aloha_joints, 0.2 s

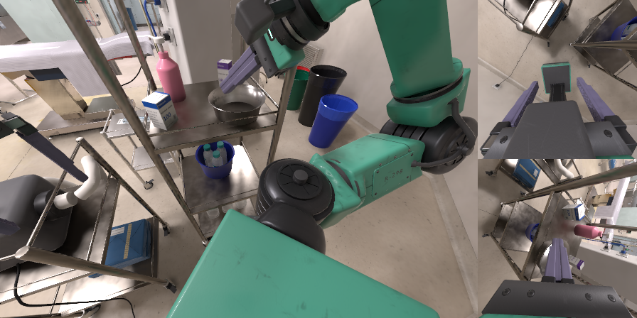R joints 89 134 -26 126 -57 94 -63, 244 -332 176, 70 -13 -71, 66 -29 70, 0. L joints 127 12 -86 88 127 -101 81, 389 -42 100, 0 0 -100, 0 -100 0, 80. Torso joints 721. Camera 87 -72 311, 30 -59 -75, -89 -46 0
[2.224, 0.202, -1.505, 1.535, 2.215, -1.768, 1.422, 1.00, 1.557, 2.342, -0.450, 2.197, -0.999, 1.635, -1.104, 0.00, 0.721]

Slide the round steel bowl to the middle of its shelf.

[2.224, 0.203, -1.504, 1.534, 2.215, -1.769, 1.421, 1.00, 1.438, 2.302, -0.335, 2.290, -1.108, 1.571, -0.614, 0.00, 0.721]
